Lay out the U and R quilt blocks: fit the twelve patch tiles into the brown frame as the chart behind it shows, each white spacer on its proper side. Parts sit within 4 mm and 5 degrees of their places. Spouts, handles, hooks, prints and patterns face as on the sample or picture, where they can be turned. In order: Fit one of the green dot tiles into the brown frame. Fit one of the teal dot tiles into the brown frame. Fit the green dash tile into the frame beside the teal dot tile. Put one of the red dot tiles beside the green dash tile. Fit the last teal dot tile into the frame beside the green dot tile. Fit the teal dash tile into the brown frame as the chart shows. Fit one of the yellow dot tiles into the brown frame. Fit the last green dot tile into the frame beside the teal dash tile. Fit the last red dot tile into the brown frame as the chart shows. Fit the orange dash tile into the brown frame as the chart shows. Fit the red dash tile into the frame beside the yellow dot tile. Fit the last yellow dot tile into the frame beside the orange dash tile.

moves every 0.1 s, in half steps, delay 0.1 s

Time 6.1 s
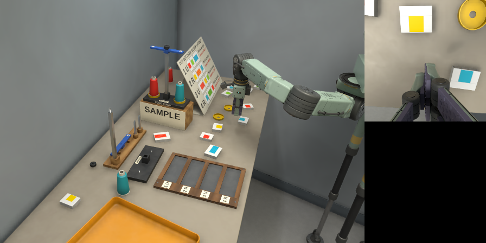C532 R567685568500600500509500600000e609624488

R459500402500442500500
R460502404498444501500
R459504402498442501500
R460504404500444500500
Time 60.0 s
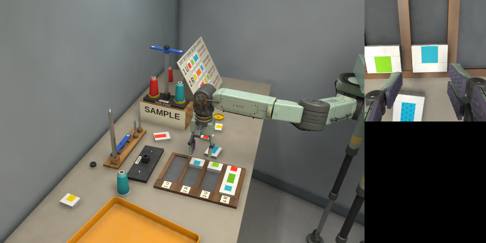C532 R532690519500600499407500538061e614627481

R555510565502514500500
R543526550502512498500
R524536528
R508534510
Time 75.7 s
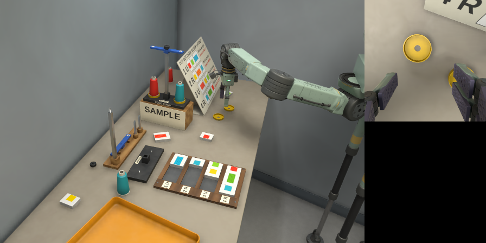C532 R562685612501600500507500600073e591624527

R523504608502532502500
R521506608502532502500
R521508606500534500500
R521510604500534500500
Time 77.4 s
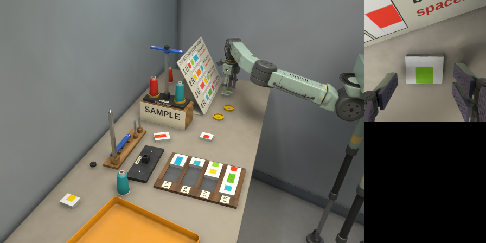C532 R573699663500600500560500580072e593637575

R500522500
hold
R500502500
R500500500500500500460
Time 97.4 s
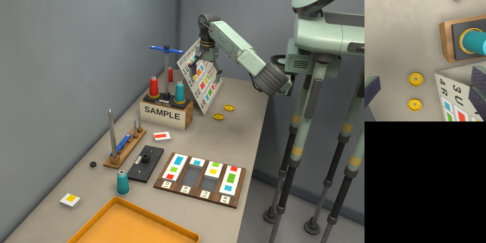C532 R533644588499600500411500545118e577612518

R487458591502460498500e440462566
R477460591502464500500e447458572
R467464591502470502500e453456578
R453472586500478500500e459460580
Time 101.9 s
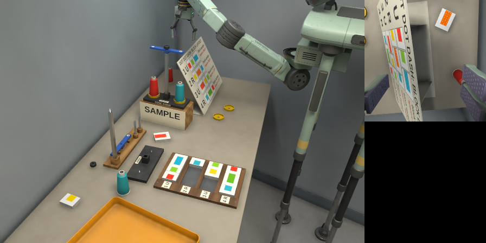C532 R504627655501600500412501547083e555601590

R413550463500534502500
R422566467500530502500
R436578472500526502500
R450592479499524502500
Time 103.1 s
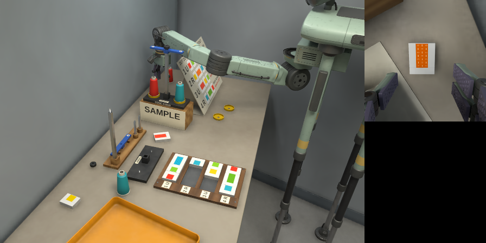C532 R482684644500600500432500574072e546630581

R501544496
R500522498
hold
hold
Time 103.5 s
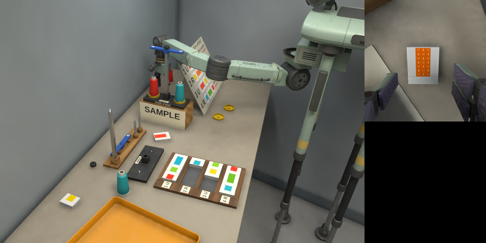C532 R482690644500600500432500573072e545633579

hold
Re500490502
Re505464505
Re508450508
Re510444514
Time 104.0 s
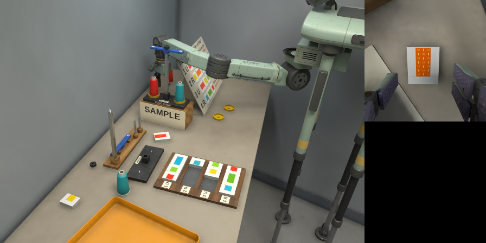C532 R482690644500600500432500574072e546626580

Re512442518
Re514442523
Re514448525
Re515452529
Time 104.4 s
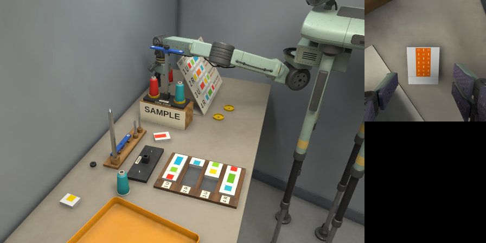C532 R482690644500600500432500573072e549614585

Re514456532
Re514460534
Re515462537
Re513472530
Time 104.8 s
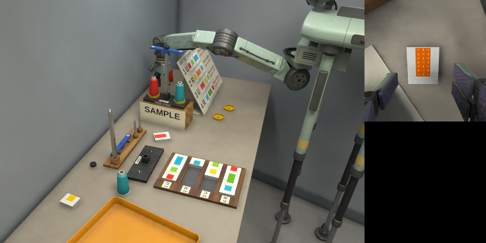C532 R482690644500600500432500573072e553605592

hold
hold
hold
R499516494
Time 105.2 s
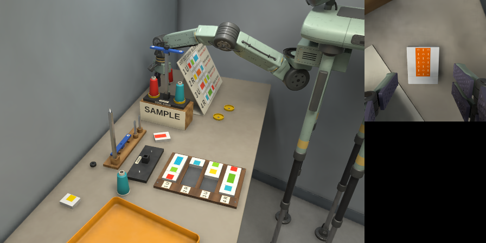C532 R482690644500600500432500573072e553604594

R495534489e486528483
R495546489e482538476
R497548495500500500492e483540479
R500540500e485532489
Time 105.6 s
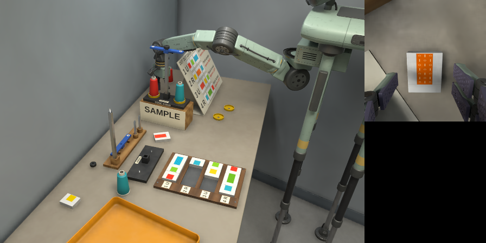C532 R481697642500600500432500573072e550611590

R500530500e490522492
R498514500
hold
hold
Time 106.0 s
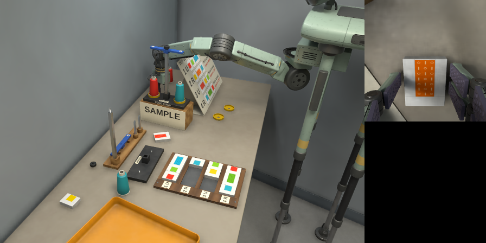C532 R481703642500600500432500574064e549614589

R500498500500500500460
R500500500500500500460
R500500500500500500460
R500500500500500500460
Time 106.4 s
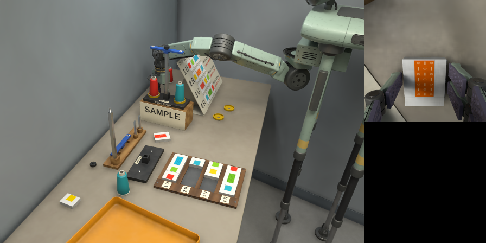C532 R481703642500600500432500574055e549614589

R500500500500500500490
R500500500500500500490
R500500500500500500490
hold
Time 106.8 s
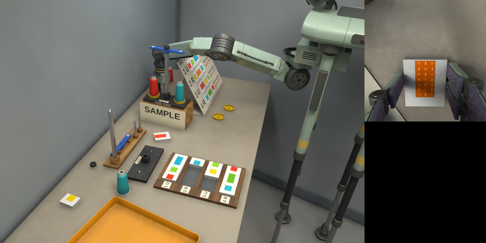C532 R481702642500600500432500574054e549614589

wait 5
R500478500e502498491
R500452500e503496485
R501424506e504496483
R500410510e501500487
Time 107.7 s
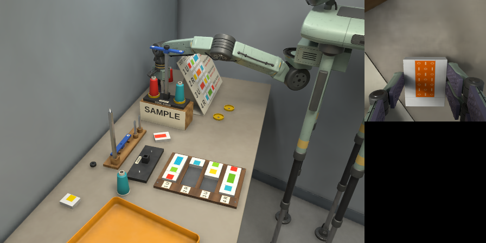C532 R481690643499600500432500574054e550613586

R500400516e498502499
R498398519e498504509
R500396518e501490520
R503396514
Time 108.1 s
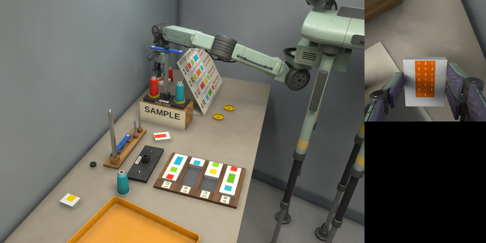C532 R481670646500600500432500574054e550612587

R508396508
R514394507
R524396505500498498500e516468517
R533402502500496498500e516474506
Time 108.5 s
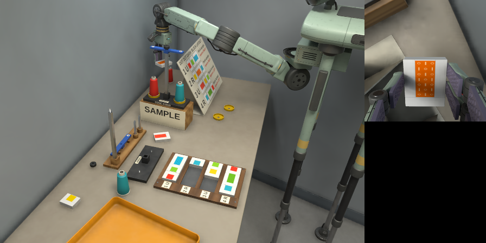C532 R485644648500600500431500573054e553604592

R546410493500494500500e517470486
R558420484500492500500e520470464
R572432472500488498500e519478442
R581448462500484498500e519488425
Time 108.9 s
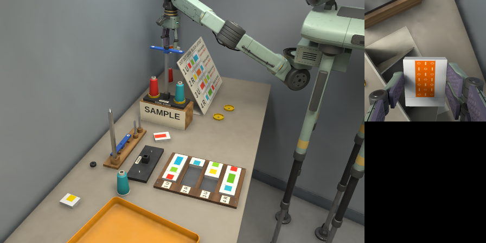C532 R497629645499600500427499569054e558598584

R585468451500482498500e524494412
R587484444500480498500e531494408
R588502438501482496500e528512403
R583516435501482496500e530520404
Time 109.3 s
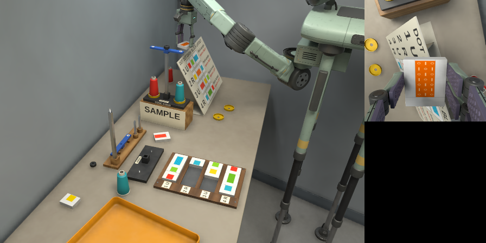C532 R516625633499600500419499558054e564597563

R572532433499484496500e538518409
R568548432500484498500e544520409
R558562433500486498500
R548572435501488496500
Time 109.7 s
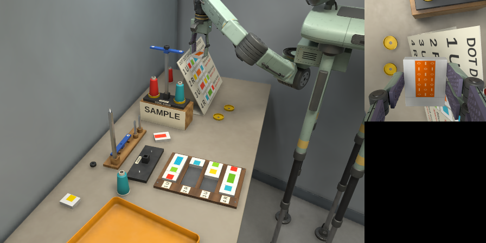C532 R530634618499600500412499548054e573602544

R538576444501488496500
R526570455500490498500
R518556465500494500500
R513538476500496500500
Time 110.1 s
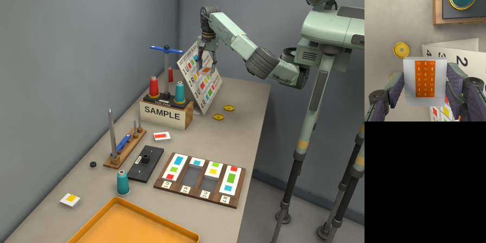C532 R536649608500600500409500542054e580609532

R505518488
hold
hold
hold
B500501500
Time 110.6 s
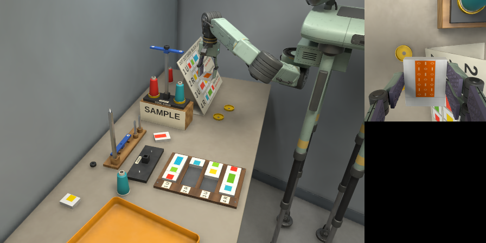C532 R537651606500600500409500541054e581610530

B498504501
B496508502
B494513502
B493518503
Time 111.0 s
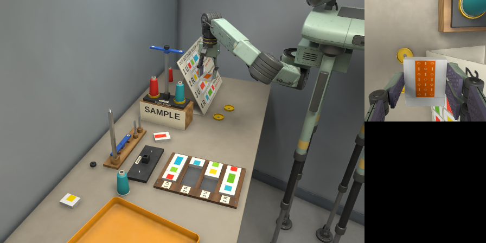C532 R537651602500600500409500541054e581610526

B491522504
B489526504
B487529505
B486532506
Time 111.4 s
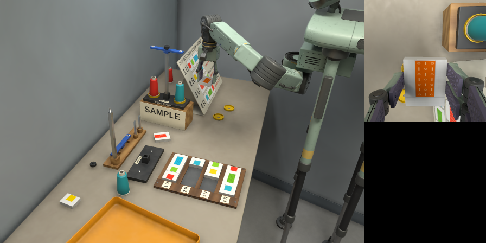C532 R535651588500600500408500539054e581610513

B485534506
B484537506
B483540507
B483541507
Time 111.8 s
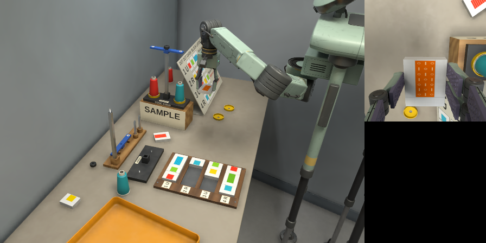C532 R534651568500600500407500538054e581610493

B482542507
B481543507
B481543507
B481543508
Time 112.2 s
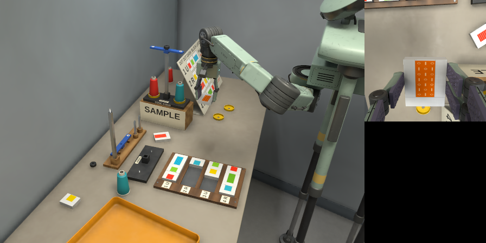C532 R532651544500600500407500536054e581610471

B482542508
B482542507
B483540506
B484537506
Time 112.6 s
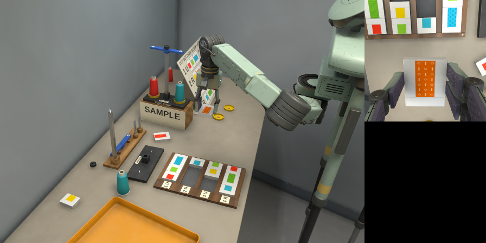C532 R531651518500600500406500533054e582610449

B485535506
B486532506
B487529505
B489525504
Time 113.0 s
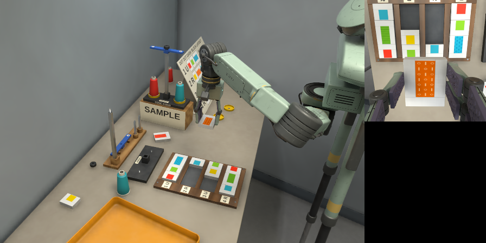C532 R531651501500600500405500532054e583610431

B491521504
B493517503
B494513502
B496509502
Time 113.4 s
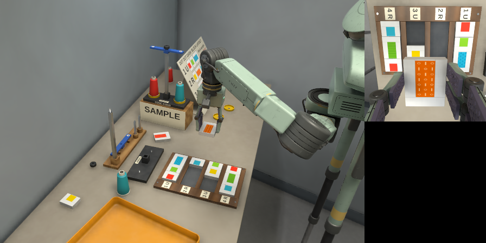C532 R531651493500600500405500531054e583610422

hold
hold
hold
hold
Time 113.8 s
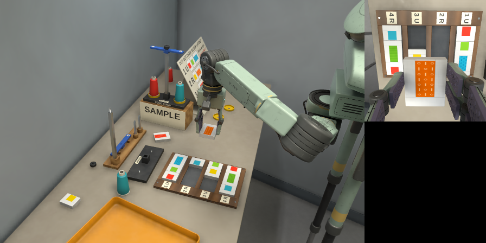C532 R531651492500600500405500531054e583610421

hold
R494518501
R488540504
R480564503
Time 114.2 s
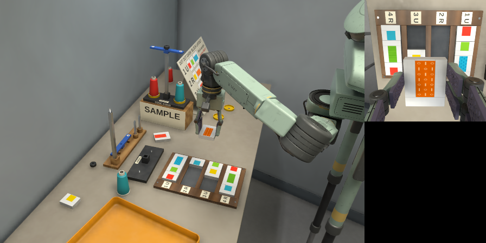C532 R530655492500600500405500531054e582611420

R474580503
R472590506
R472592506
R472592504e476550499
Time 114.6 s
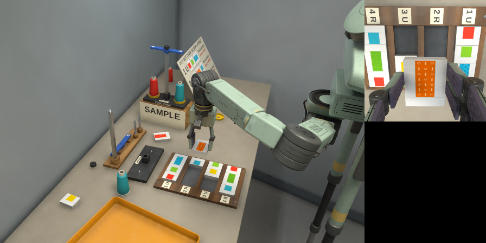C532 R524674493501600500405501531054e577619420

R472592506
R480588505
R488576502
R496556501
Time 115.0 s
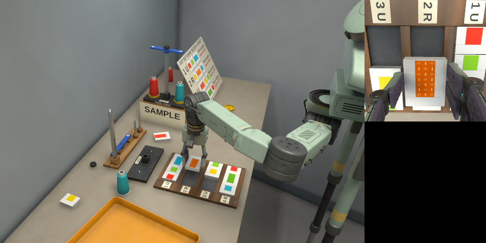C532 R519695493500600500405500531054e573629421

R498538500
R500518500
hold
hold
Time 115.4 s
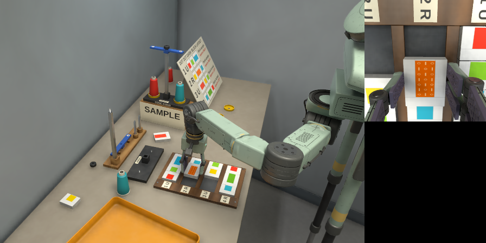C532 R519699493500600500405500531054e572631421

R500500498
R500500500
R501502504
R501502506
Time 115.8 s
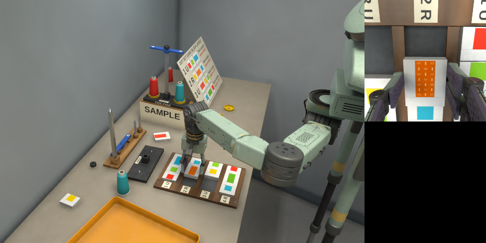C532 R519699494500600500405500531054e572631421

R501504504500502500500
R500506502
R500506500
R500508502
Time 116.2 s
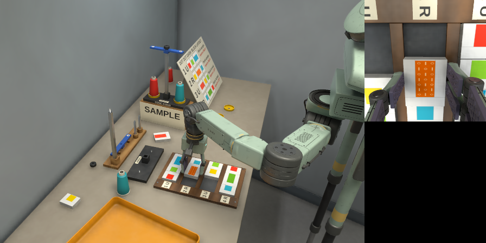C532 R519700494500600500405500532054e572632421

R500506502
R500504502500500500510
R500502500500500500506
hold
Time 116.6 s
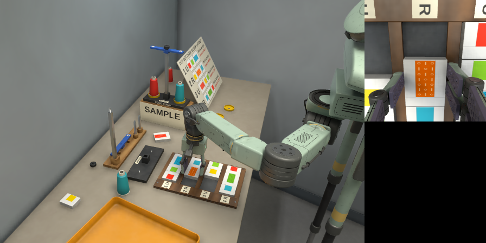C532 R519701494500600500405500531060e572632421

hold
hold
hold
R500480500
R499462504500502500500
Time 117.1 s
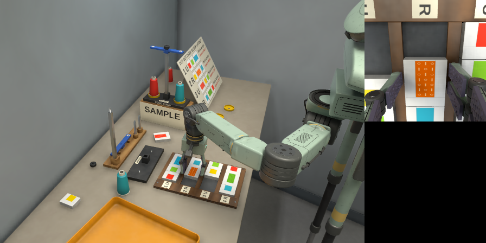C532 R519699494500600500405500532061e572632421

R485454528500516500500
R471456556500530500512
R459466576500538500500
R454478583500540500500
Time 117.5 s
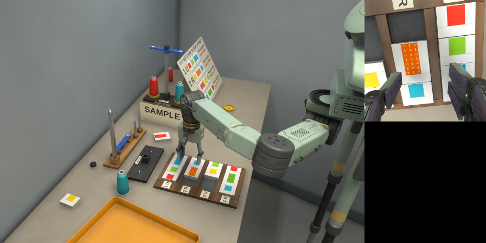C532 R512690507500600500415500553071e563628430

R452486585500540500500
R454492585500540500500
R453496587500540500500
R453498587500540502500
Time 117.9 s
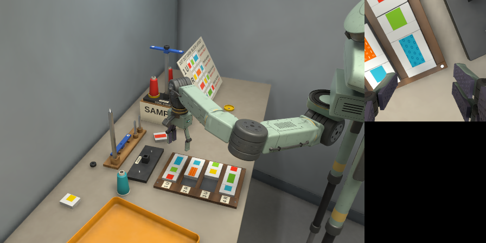C532 R503688524501600499432501574073e550628447

R455502586500540502500
R455506586500540502500
R453508587502540502500
R452512583502538502500
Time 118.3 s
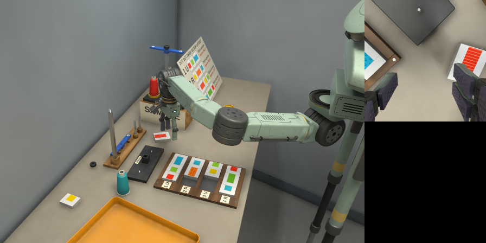C532 R493689543501600500458501591073e542631468

R461522570500534502500
R469532556500530502500
R481536529500516502500
R495534507
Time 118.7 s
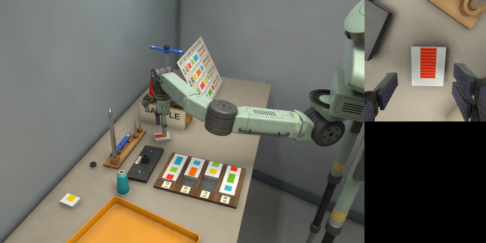C532 R487695555501600499478501597073e538635482

R500522498
hold
hold
hold
R500512500
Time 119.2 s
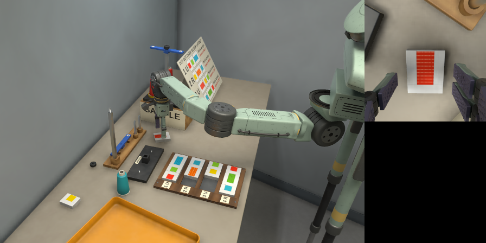C532 R486697555500600500477500597073e538636481

R500524500500502500492
R500526500
R500520502500500500460
R500512502500500500460
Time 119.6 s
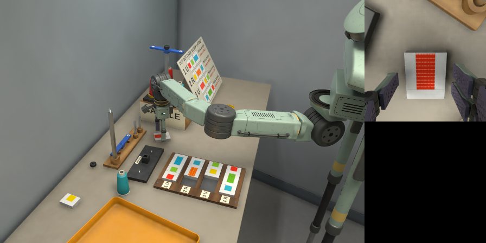C532 R486702555500600499478501598064e538639482

R500504500500500502460
R500502498500500502490
R500502498500500500490
R500502500500500500490
